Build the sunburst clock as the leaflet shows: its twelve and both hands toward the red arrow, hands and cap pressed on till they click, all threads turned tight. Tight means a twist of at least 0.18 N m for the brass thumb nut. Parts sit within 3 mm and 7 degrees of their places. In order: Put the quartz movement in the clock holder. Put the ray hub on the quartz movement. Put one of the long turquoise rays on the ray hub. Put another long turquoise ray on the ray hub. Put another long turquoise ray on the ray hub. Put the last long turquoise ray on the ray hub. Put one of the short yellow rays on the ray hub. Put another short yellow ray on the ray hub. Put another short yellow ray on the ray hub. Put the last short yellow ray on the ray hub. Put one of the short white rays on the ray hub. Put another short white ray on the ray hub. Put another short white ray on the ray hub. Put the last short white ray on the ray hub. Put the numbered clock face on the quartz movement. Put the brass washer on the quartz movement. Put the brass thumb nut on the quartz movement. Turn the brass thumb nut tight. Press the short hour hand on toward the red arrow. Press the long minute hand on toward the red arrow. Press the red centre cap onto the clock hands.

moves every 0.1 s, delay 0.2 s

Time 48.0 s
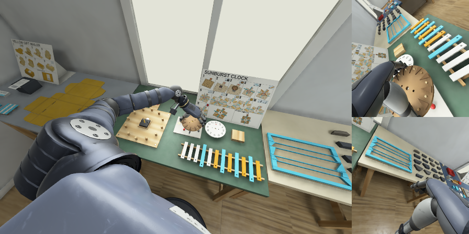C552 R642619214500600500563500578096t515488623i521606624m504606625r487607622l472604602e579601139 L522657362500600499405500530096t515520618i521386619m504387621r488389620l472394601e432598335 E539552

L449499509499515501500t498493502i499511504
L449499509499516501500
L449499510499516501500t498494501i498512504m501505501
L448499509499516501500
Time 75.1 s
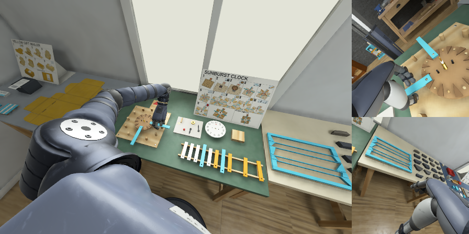C552 R642619214500600500563500578096t515488623i521606624m504606625r487607622l472604602e579601139 L474669367499600495530505595024t515472624i524434626m506433626r490460561l478460555e438592340 E539552

Lr500500502l500500502
L502495499t500497499i499502499m500502499r500500503
L504486497500498500500t501492498i499504499m500504498r499500500l500500499
L515481490500492500500t500498500i500502500m500502500r500500502l500500501
L533483479500483500500t500496499i500502499m500502499r500500499l500500499
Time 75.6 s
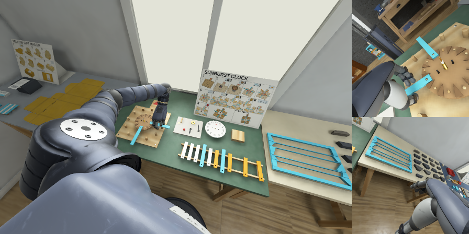C552 R642619214500600500563500578096t515488623i521606624m504606625r487607622l472604602e579601139 L474668367499600495530505595023t515472624i524434625m506434625r490460564l479461559e437592340 E539552

L546489471501477501500t500496499i500503499m500502499r500500497l501500497
L551493467501474501500t500502501i500499501m500500501r500500501l500500501
L553495466500473500500i500498501m500499501e501508496
L553496465500473499500r500500502l500500502e502508496
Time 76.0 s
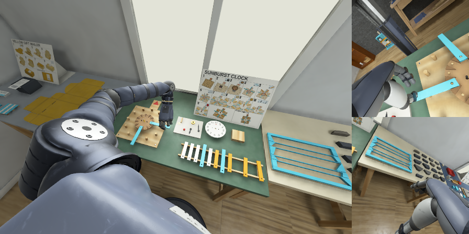C552 R642619214500600500563500578096t515488623i521606624m504606625r487607622l472604602e580601139 L486661360499600496509504600014t515466623i523438624m506437624r490460564l479461558e436592340 E539552

L552497466500472499500r500500501
L553499466500472499500
L553499466500473499500
L553500465500473499500
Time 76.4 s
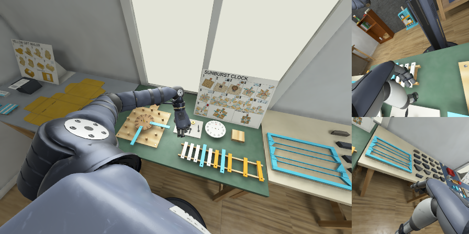C552 R642619214500600500563500578096t515488623i521606624m504606625r487607622l472604602e580600139 L508659345500600496470503595019t515470624i523436625m506436625r490460565l479461559e436596338 E539552

L554500466500472499500
L553502466500472499500
L553502466500473498500
L553503465500473498500
